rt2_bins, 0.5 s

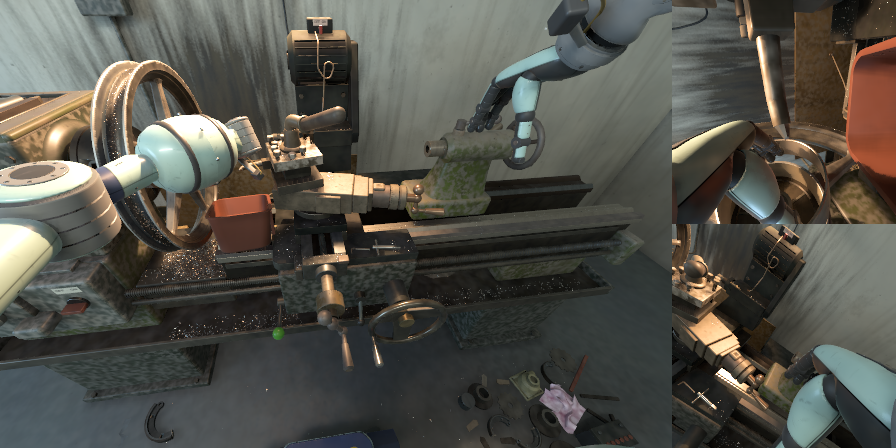R 500 -320 349, 0 0 -100, 100 0 0, 96, tips 15 -12 123, 21 106 124, 4 106 125, -13 107 122. L 785 255 179, 6 84 -54, -99 10 6, 85, tips 12 -4 127, 21 -103 125, 4 -103 126, -12 -105 121. Camera 133 -11 517, 75 -10 -66, -13 -99 0

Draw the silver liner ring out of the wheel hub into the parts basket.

0 128 128 128 128 128 128 0 128 128 128 128 128 128 128 128 128 128 128 128 108 106 120 62 101 142 0 130 128 129 128 128 128 128 128 128 128 128 128
